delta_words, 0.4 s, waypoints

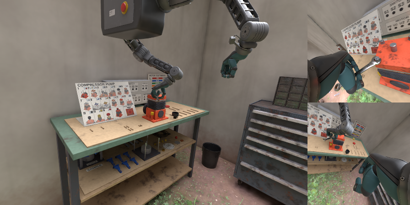R 361 42 741, -1 100 0, -6 0 100, 7, tips 17 31 106, 18 62 107, 7 44 74, -10 40 66. L 37 230 1023, -6 100 2, 100 6 -4, 2, tips 18 -34 106, 19 -57 107, 7 -45 62, -10 -43 55. Base. Camera 425, 2 24 97, 100 -6 0

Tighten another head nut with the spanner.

R left 1 close 1t500500500i500500500m500500499r500500500 L right 9 near 10 ccw 6 close 2t500493496i502507496m500500500r500500500 B500500500
